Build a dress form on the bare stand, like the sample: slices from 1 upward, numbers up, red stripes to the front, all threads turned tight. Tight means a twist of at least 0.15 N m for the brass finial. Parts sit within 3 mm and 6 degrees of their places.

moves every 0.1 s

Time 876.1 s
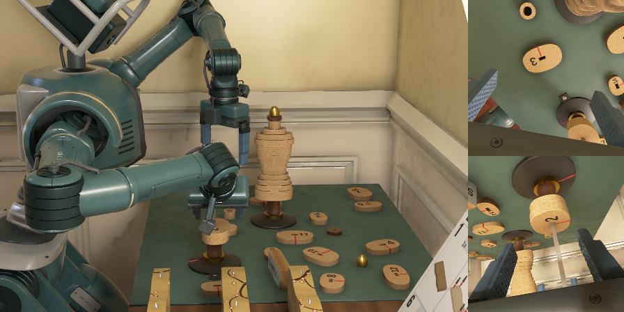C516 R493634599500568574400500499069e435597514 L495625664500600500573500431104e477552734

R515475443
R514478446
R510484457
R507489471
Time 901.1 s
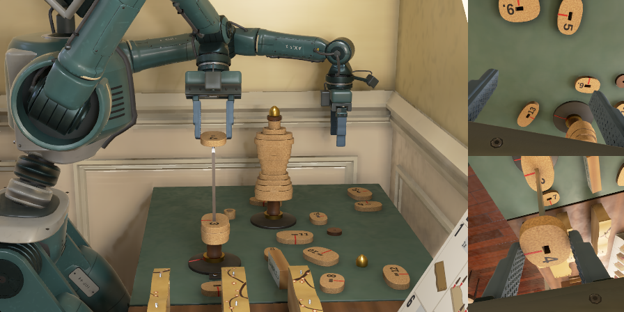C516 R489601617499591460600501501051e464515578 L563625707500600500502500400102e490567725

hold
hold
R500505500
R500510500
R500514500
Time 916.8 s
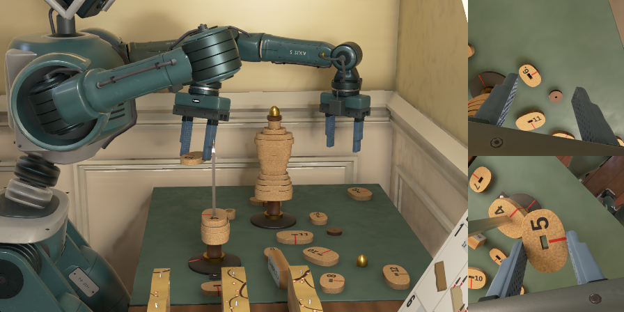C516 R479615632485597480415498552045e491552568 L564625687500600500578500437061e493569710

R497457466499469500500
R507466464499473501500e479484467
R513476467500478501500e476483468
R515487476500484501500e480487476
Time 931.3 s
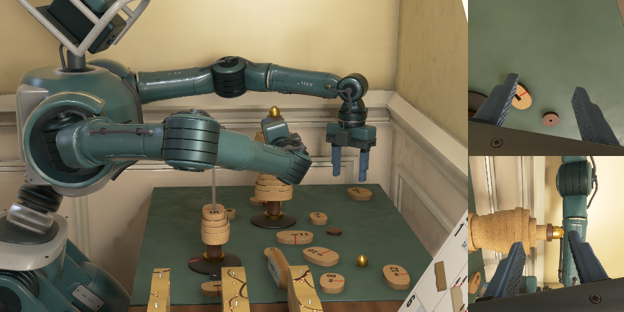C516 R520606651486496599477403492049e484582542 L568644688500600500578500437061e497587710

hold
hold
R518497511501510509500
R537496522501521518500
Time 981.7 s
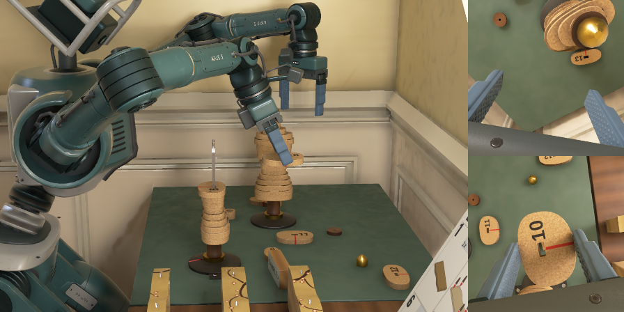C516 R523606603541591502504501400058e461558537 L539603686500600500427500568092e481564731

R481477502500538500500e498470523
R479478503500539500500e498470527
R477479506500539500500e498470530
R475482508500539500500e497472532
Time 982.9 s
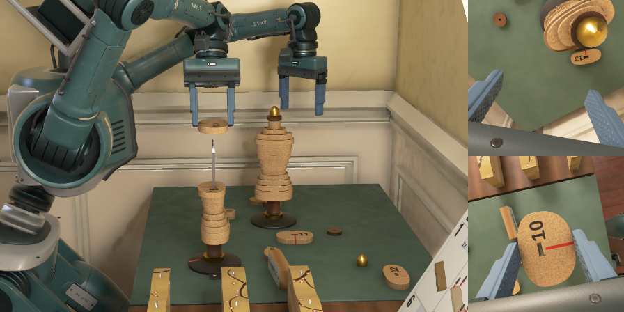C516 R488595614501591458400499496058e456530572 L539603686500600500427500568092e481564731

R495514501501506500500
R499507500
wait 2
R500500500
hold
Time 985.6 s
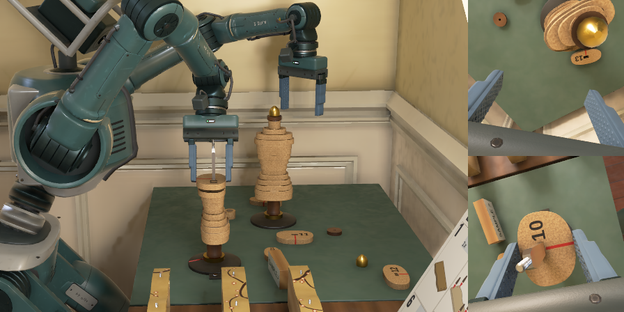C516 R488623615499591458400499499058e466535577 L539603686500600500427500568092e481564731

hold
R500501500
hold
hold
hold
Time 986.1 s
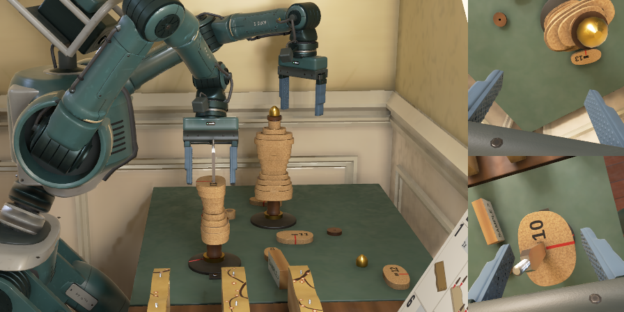C516 R488624615499591458400499499075e467535577 L539603686500600500427500568092e481564731

R500491504
R502482509501499500500
R509476520502491500500 L500500500
R518477531504481501500
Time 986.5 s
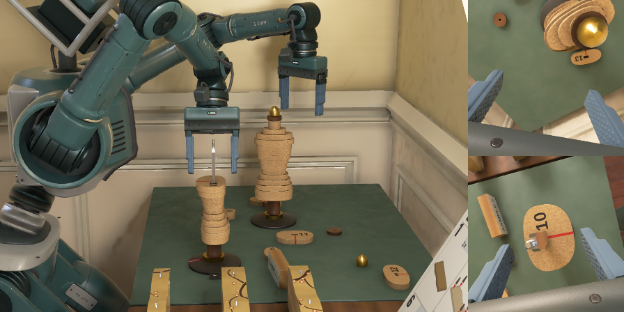C516 R489618619501592460400499495075e465534578 L539603686500600500427500568092e481564731

R528490536506472502500
R535506534508468503495
R536521527509467504500e524521500
R536528522509467504500e525525496
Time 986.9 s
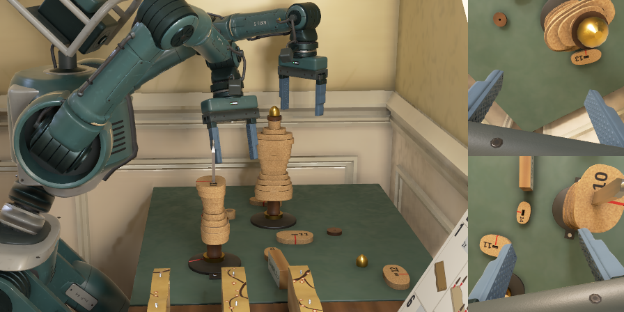C516 R502618632512596473412498453070e473540580 L539603686500600500427500568092e481564731

R535534518509467505500e527530493
R534539516508466507500e529536493
R533542515507467508500e528539496
R532543515506468508500
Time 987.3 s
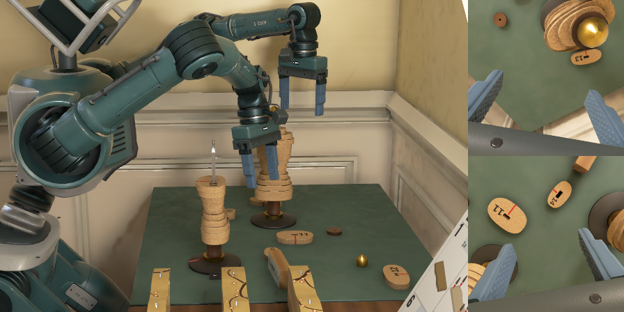C516 R517633639512599491443499418070e485554578 L539603686500600500427500568092e481564731

R530545515505469507500
R528546516503470507500
R525545516502473507500
R522541515502477506500
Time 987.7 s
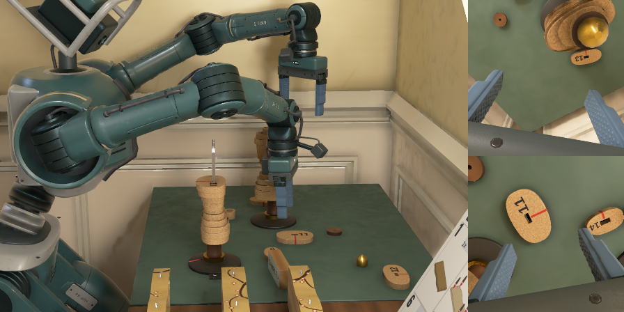C516 R529652645503600499481500402070e494573583 L539603686500600500427500568092e481564731

R515532511501483504500e509529517
R508522506500489502500e504515513
R503510503500494501500e502508506
Re500502501
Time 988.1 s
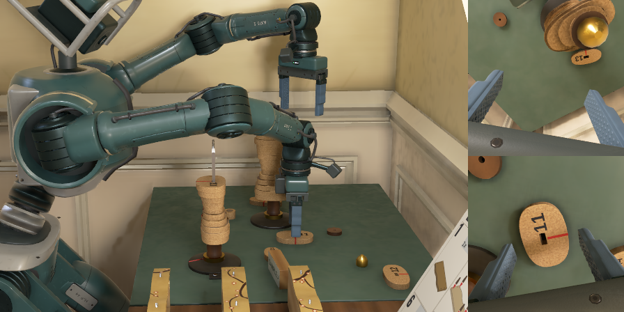C516 R533662648498600501499501400070e497582588 L539603686500600500427500568092e481564731

hold
R500500500
R500501500
R500507500500501500500
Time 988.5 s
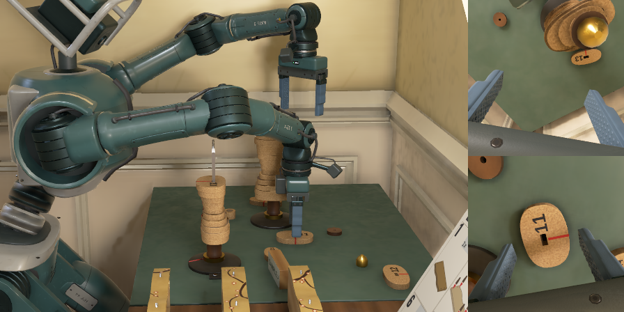C516 R533662648498600501500501400070e497582588 L539603686500600500427500568092e481564731

R500512500500502500500
R500513500
R500509500
R500505500
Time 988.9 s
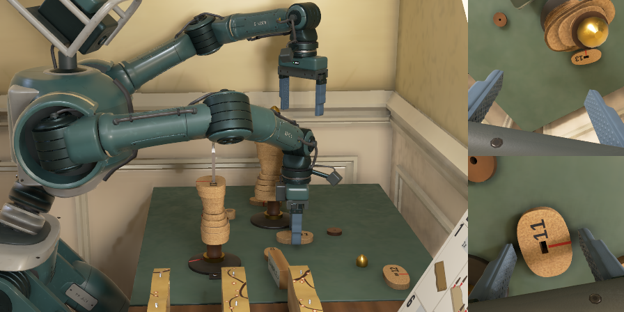C516 R533666648498600501498501400070e497584589 L539603686500600500427500568092e481564731

R500502500
hold
R500500500500500500479
hold
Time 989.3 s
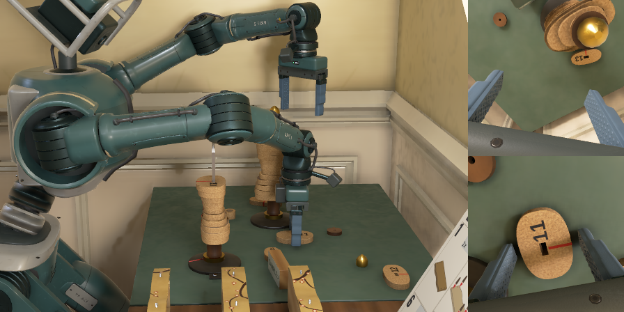C516 R533667648498600501498501400066e497585589 L539603686500600500427500568092e481564731

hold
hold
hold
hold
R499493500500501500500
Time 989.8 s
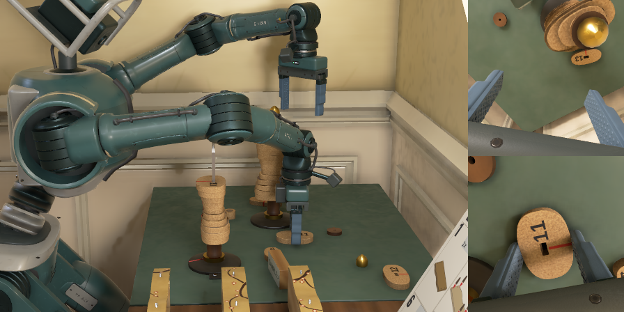C516 R533667648498600501498501400053e497585589 L539603686500600500427500568092e481564731

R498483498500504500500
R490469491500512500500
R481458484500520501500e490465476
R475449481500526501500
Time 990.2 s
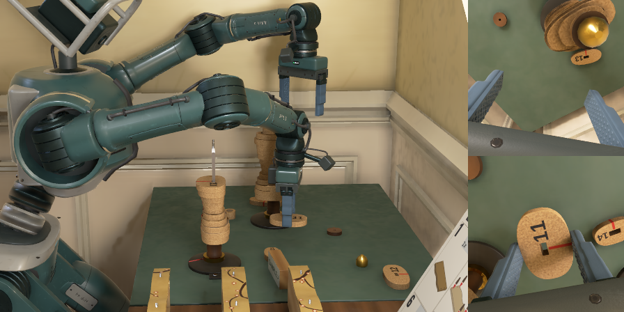C516 R528653644498600501478501403053e495576583 L539603686500600500427500568092e481564731

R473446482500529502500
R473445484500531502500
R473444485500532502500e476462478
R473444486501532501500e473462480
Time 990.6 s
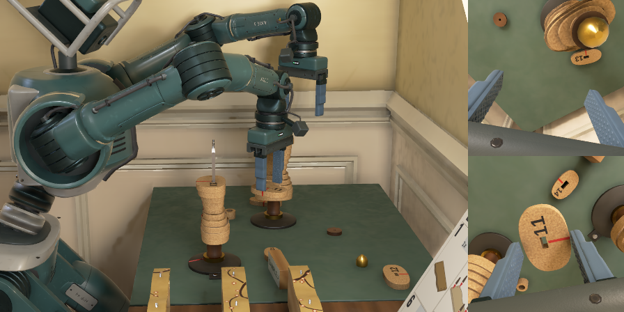C516 R517630638497600502438500421052e487560572 L539603686500600500427500568092e481564731

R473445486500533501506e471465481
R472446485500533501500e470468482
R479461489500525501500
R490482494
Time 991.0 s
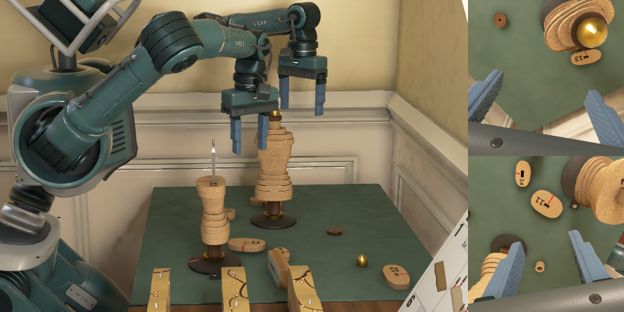C516 R507612633498600504414500449050e475547565 L539602686500600500427500568092e481564731

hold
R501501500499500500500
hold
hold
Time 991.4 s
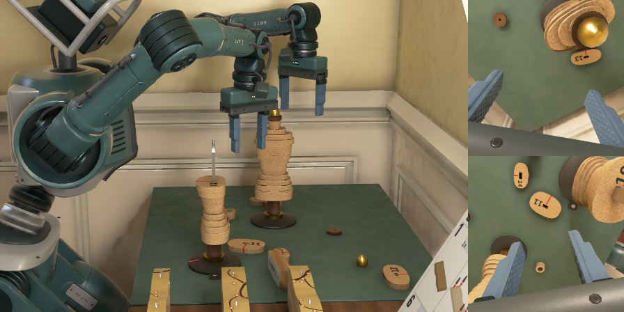C516 R507611633498600503412499452050e475547565 L539603686500600500427500568092e481564731

R502509513503491502520
R504521524506481504500
R504541523507474506500
R502557513508472507500e527538503
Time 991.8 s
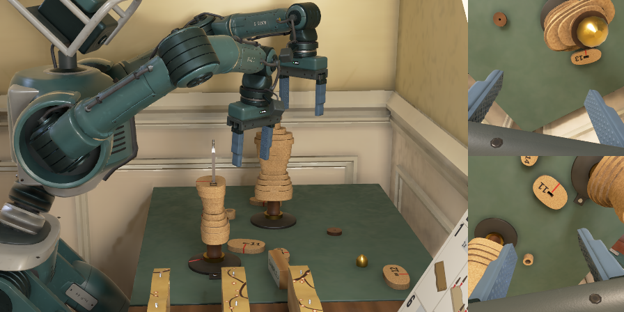C516 R508623640490599509429499429070e482554568 L539603686500600500427500568092e481564731

R499566502507472508500e524542499
R496566496506473508500e521545497
R494564491504475506500e517543498
R493560489503477504500e512536499
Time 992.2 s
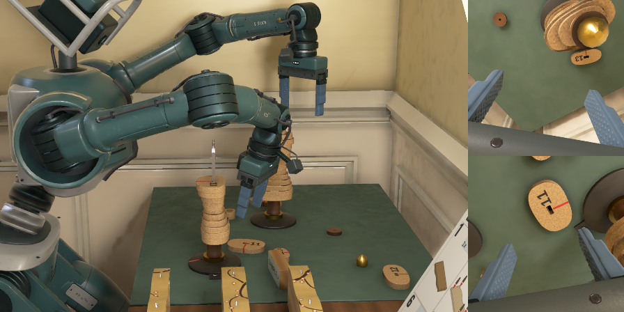C516 R507650638476597510460500408070e491572567 L539603686500600500427500568092e481564731

R494545490501483502500
R496528495500490501500
R499513498500496500500
hold
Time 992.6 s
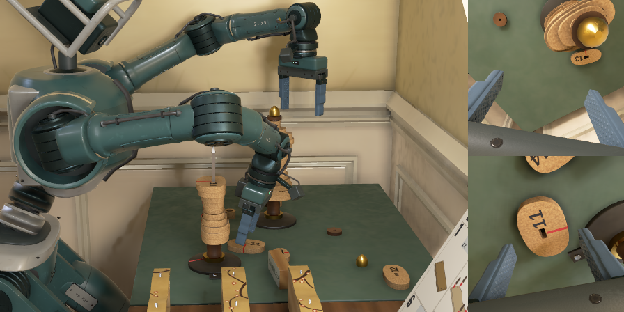C516 R505661636473596508472500404070e493580568 L539603686500600500427500568092e481564731

R500500499
hold
R500501500500499500500
R501506500500497500500
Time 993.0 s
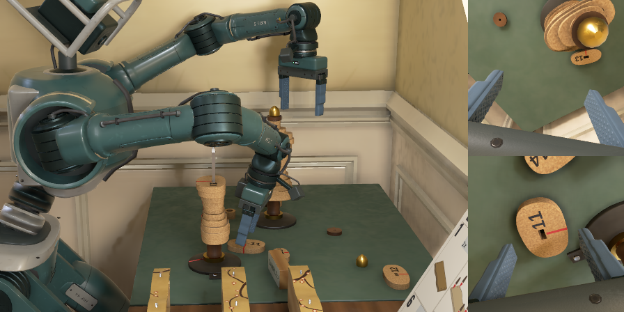C516 R505661636473596508473500404070e493580568 L539603686500600500427500568092e481564731

R501511500500494500500
R500513500
R500510500
R500505500
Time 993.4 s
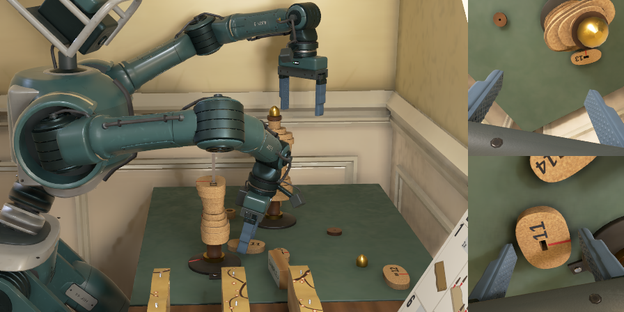C516 R505665636473596507478500403070e494583569 L539603686500600500427500568092e481564731

hold
hold
R500500500500500500480
hold
R500501500
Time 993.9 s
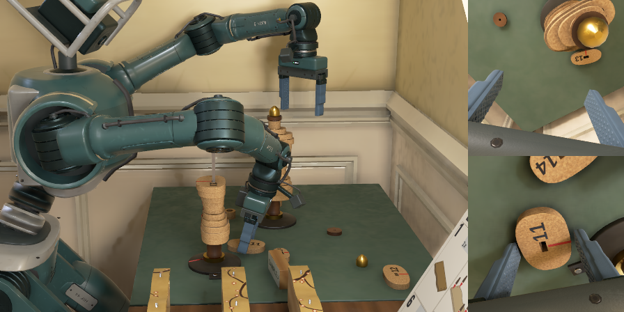C516 R505666636473596507478500403057e494583569 L539603686500600500427500568092e481564731

hold
hold
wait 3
R500493500500501500500
R501481500500503500500
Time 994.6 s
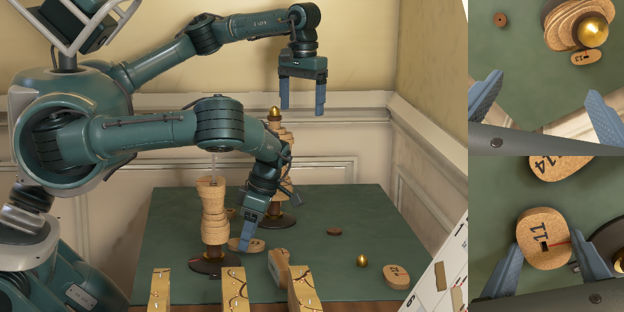C516 R505665636473596507477500403054e494583569 L539603686500600500427500568092e481564731

R503461502500511500500e493477493
R503445503500519502500e489469490
R503435502501525503500e485467486
R502433500502527503500e482470482
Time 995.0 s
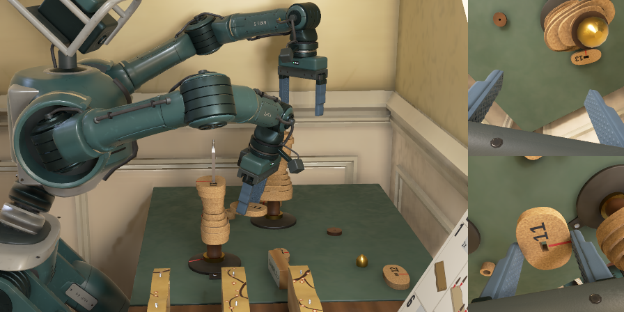C516 R507641637474595515451500413054e490571565 L539603686500600500427500568092e481564731

R500433496501529502500e478469479
R497433492501530502500e474469478
R493435488501531501500e470469477
R489438484500531500500e466471476
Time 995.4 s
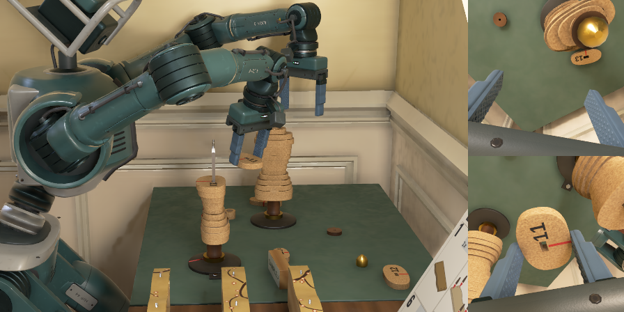C516 R505613633481595526419500442054e479559555 L539603686500600500427500568092e481564731

R484442479498532500500e461472475
R478449473497532500500
R470461467497531499500
R466476465497528499500
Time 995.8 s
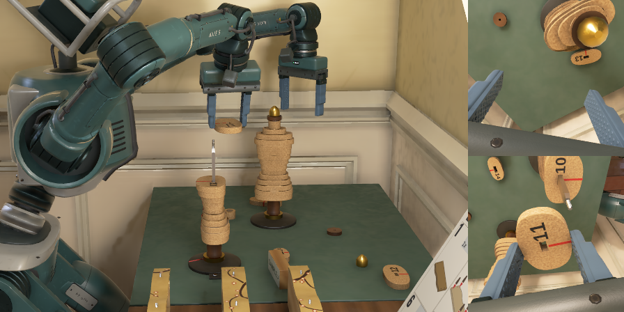C516 R494594621495596528401500483054e461549544 L539603686500600500427500568092e481564731

R474497474497520500500
R487513487498512501500
R497516496
R500509499
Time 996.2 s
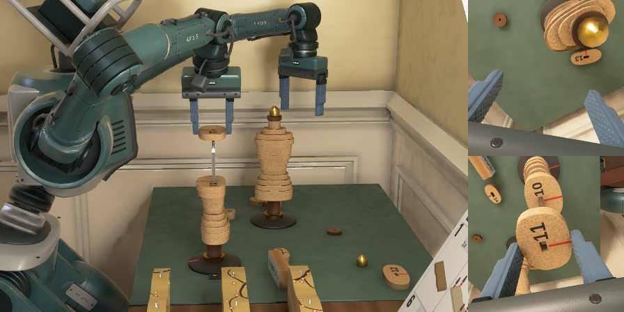C516 R489597616499596526400499498054e453551536 L539603686500600500427500568092e481564731

hold
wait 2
R500501500
R500503500
R500504500
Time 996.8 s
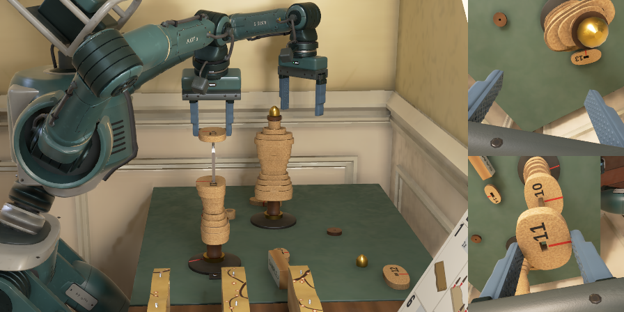C516 R489598616499596526400499498054e453551536 L539603686500600500427500568092e481564731

R500504500
R500504500
R500505500
hold
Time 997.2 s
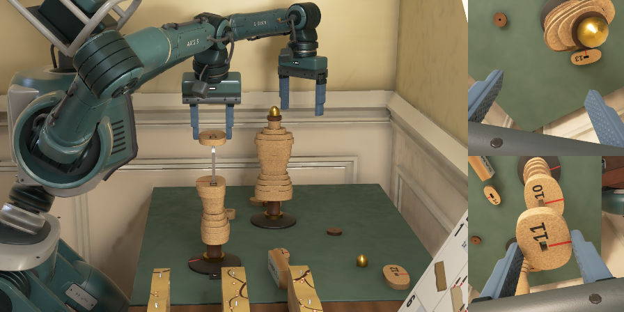C516 R489600616499596526400499498054e454552536 L539603686500600500427500568092e481564731

R500502500501501500500
hold
R500500500
hold
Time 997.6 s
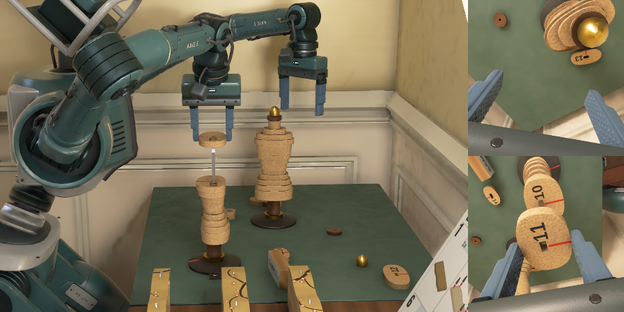C516 R489601616499596527400499499054e454552536 L539603686500600500427500568092e481564731

R500503500
R500509500e500499501
R500514500
R500517500
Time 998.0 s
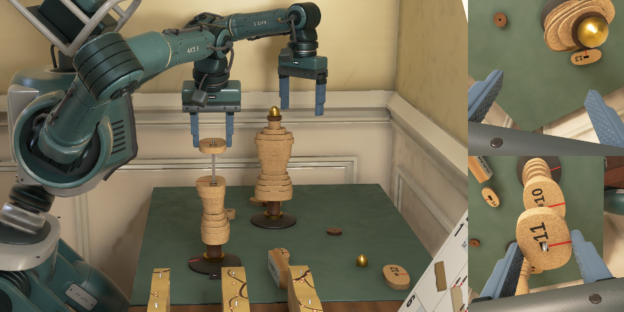C516 R489605616499596527400499499054e454552536 L539603686500600500427500568092e481564731

R500522500
R500528500
R500529500
R500526500
